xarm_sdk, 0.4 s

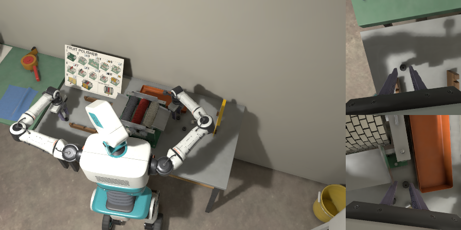R 528 -239 55, 0 0 -100, 88 -47 0, 41. L 403 478 53, -1 -1 -100, 99 -16 -1, 41. Base. Camera -559 -346 1832, 52 6 -85, 15 -99 2
right.set_servo_cartesian([527.9, -238.6, 54.6, 179.9, 0.1, 61.9])
right.set_gripper_position(274)
left.set_servo_cartesian([403.5, 478.0, 52.8, -179.7, 0.4, 80.8])
left.set_gripper_position(274)
base.move(0.0, 0.0, 0.0)

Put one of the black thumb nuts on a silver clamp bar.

right.set_servo_cartesian([529.8, -242.6, 55.3, 179.9, 0.0, 73.3])
left.set_servo_cartesian([403.6, 477.9, 53.1, -179.8, 0.4, 80.8])
base.move(-0.1, 0.0, 0.0)
